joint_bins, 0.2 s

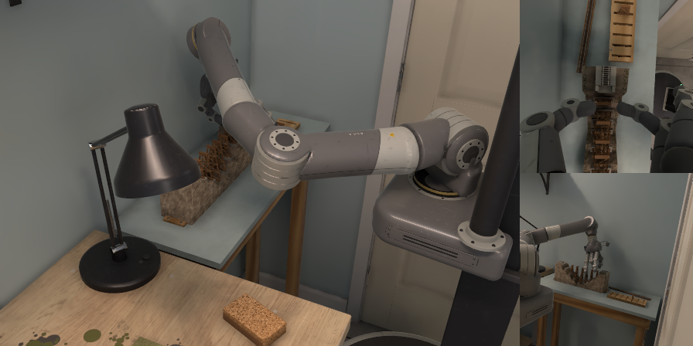R joints -53 90 -108 93 35 117 92, 635 -11 997, 0 -33 -94, -99 -11 4, 32, tips 0 -29 158, 30 114 165, 0 26 160, -30 112 167. Torso joints 737. Base. Camera -121 1131 1686, 43 -74 -52, -86 -51 3

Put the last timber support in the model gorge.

135 121 128 128 124 125 122 54 128 128 128 128 134 124 128 128 128 128 132 124 128 128 128 128
